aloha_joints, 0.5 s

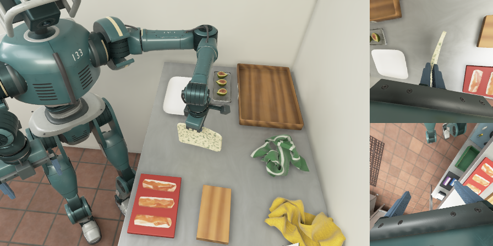R joints 105 53 -87 121 -75 98 -111, 369 -194 243, 0 0 -100, 0 100 0, 110. L joints 96 58 -94 106 -91 107 79, 414 327 172, -15 26 -95, 50 -81 -30, 6. Torso joints 439. Base. Camera 914 -132 902, -54 42 -73, 59 80 3
[1.667, 1.017, -1.641, 1.853, -1.582, 1.865, 1.374, 0.06, 1.825, 0.924, -1.522, 2.112, -1.308, 1.705, -1.932, 1.00, 0.439, 0.000, 0.000, 0.000]

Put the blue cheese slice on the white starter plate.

[1.653, 1.227, -1.619, 1.999, -1.494, 1.890, 1.712, 0.07, 1.824, 0.925, -1.522, 2.113, -1.309, 1.705, -1.932, 1.00, 0.439, 0.000, 0.000, 0.000]
